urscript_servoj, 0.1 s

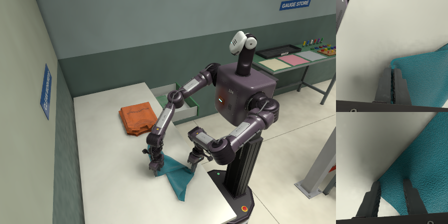R joints 70 -2 -106 37 -65 -1 2, 560 -37 816, 0 0 -100, -77 -64 0, 33. L joints 74 15 -116 105 -71 -36 113, 355 60 842, 24 10 -97, 90 36 26, 3. Torso joints 826. Base. Camera 796 776 1921, -30 -74 -60, -92 39 -3
servoj([1.2290, -0.0317, -1.8499, 0.6530, -1.1369, -0.0113, 0.0384]) # right
rq_move(179) # right
servoj([1.2929, 0.2686, -2.0303, 1.8299, -1.2326, -0.6366, 1.9732]) # left
rq_move(248) # left
set_torso([0.826])
set_base([0.000, 0.000, 0.0000])

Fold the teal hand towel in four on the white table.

servoj([1.2243, -0.0378, -1.8533, 0.6406, -1.1336, -0.0077, 0.0339]) # right
rq_move(195) # right
servoj([1.2933, 0.2700, -2.0290, 1.8294, -1.2320, -0.6333, 1.9715]) # left
rq_move(251) # left
